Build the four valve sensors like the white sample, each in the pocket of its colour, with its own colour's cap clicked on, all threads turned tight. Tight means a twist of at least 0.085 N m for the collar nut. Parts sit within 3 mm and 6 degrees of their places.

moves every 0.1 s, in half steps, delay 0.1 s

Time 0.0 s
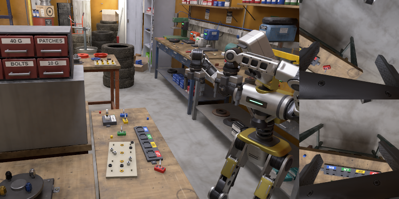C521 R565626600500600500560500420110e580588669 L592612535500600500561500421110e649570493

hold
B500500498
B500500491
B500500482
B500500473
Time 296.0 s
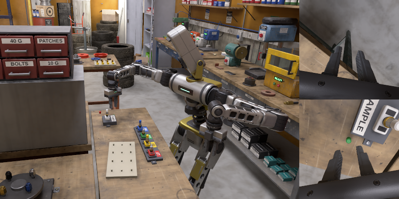C521 R444674648500600500428500431029e479622711 L571663501500600500572500431029e642623508

R500522500500536500500
R499522498500534500500
R500520500500532500500
R500516500500526500500
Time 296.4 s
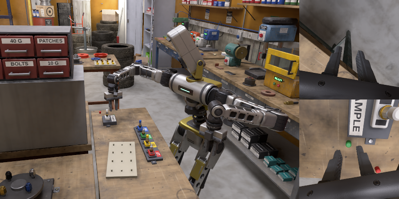C521 R444679648500600500412500452029e480623711 L571663501500600500572500431029e642623508

R500512500500518500500
hold
hold
hold
R502504499500506500500
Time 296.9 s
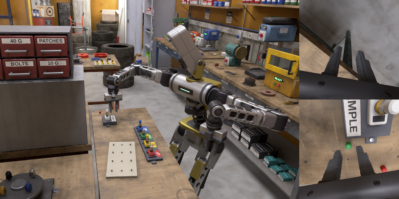C521 R444681648500600500407501463029e479623711 L571663501500600500572500431029e642623508

R502510499500510500500
R502514499500512500500
R502514499500512500500
R502514499500512500500
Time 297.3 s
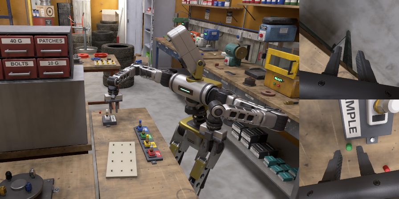C521 R445683648500600500405501467029e479624711 L571663501500600500572500431029e642623508

R502516499500510500500
R500516500500506500500
R500516500
R500516500
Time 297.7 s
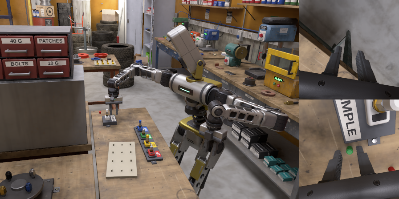C521 R445687648501600500403501476029e479624711 L571663501500600500572500431029e642623508

R500514500
hold
R500502500
R500500500501500502471
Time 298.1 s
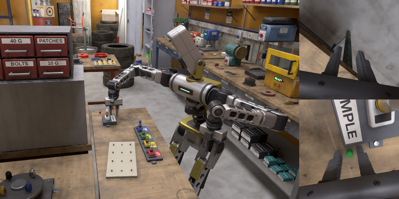C521 R445689648501600500403501476029e479624710 L571663501500600500572500431029e642623508

hold
R500500500
hold
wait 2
R500470500
